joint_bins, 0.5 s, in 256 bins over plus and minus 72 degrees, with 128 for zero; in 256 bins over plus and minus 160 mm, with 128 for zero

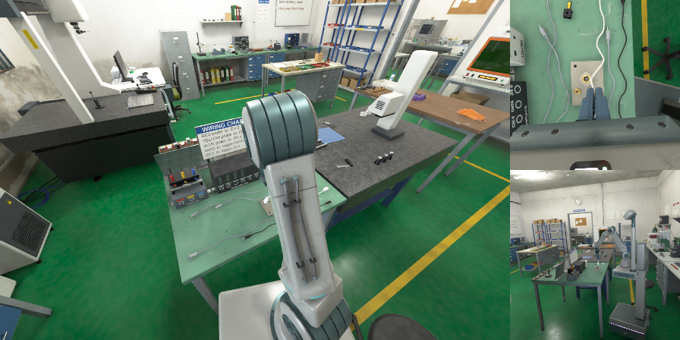R joints -26 23 -26 120 -21 35 89, 508 -53 169, 12 -36 -93, -94 -33 0, 2. Torso joints 580. Base. Head -10 42. Camera 6 136 748, 73 -13 -67, -17 -98 0

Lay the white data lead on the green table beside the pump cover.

117 141 132 134 132 114 143 0 128 128 128 128 128 128
